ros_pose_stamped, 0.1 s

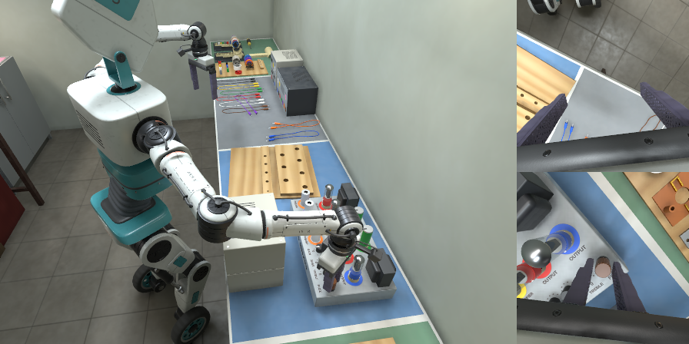R 225 -737 90, 0 0 -100, -100 -6 0, 33. L 480 177 282, 0 0 -100, 0 100 0, 128. Base. Camera -259 -953 916, 52 56 -64, 72 -69 -1
right_pose: {position: {x: 0.2247, y: -0.7375, z: 0.0896}, orientation: {x: 0.727, y: -0.687, z: 0.000, w: 0.002}}
right_gripper: {position: 0.0329}
left_pose: {position: {x: 0.4796, y: 0.1771, z: 0.2821}, orientation: {x: 0.000, y: 1.000, z: 0.000, w: 0.000}}
left_gripper: {position: 0.1280}
base: {forward: 0.0000, left: 0.0000, turn_left: 0.000}

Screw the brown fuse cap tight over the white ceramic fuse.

right_pose: {position: {x: 0.2246, y: -0.7374, z: 0.0899}, orientation: {x: 0.863, y: -0.505, z: 0.000, w: 0.003}}
left_pose: {position: {x: 0.4796, y: 0.1770, z: 0.2826}, orientation: {x: 0.000, y: 1.000, z: 0.000, w: 0.000}}
